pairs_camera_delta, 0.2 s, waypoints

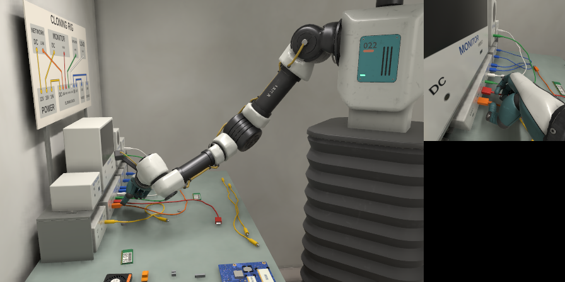R -288 197 1114, -55 80 24, 2 -28 96, 11, tips 17 28 106, 17 66 108, 6 44 74, -10 41 66, -21 39 59. Base. Camera 470, 0 -98 -21

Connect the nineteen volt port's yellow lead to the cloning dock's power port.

position x=+29 y=-13 z=+1 rotation rx=-0.8 ry=+0.9 rz=-1.9 grip=-1 thumb thumb_x=+0 thumb_y=+0 thumb_z=+0 index index_x=+0 index_y=+0 index_z=+0 middle middle_x=+0 middle_y=+0 middle_z=+0 ring ring_x=+0 ring_y=+0 ring_z=+0 little little_x=+0 little_y=+0 little_z=+0 | base forward=+0 left=+0 turn_left=+0.0
